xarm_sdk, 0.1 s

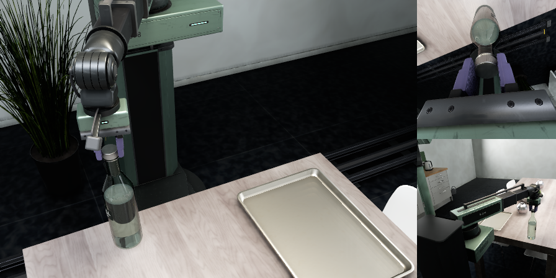R 598 -269 288, 0 1 -100, -22 -97 -1, 33. Camera 1330 -391 867, -71 34 -61, 43 90 1
arm.set_servo_cartesian([597.8, -268.9, 287.6, -179.5, 0.2, -12.9])
arm.set_gripper_position(295)

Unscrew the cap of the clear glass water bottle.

arm.set_servo_cartesian([599.5, -270.6, 286.0, -179.8, 0.3, -12.9])
arm.set_gripper_position(205)
